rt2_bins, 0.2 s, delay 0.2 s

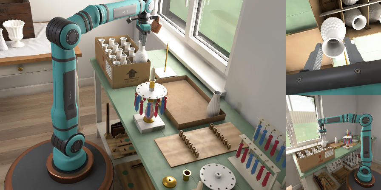R 615 187 272, 0 0 -100, 18 98 0, 47. Base. Camera -269 -1169 962, 47 69 -55, 85 -53 6

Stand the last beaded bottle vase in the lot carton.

0 128 128 100 128 128 128 170 128 128 128
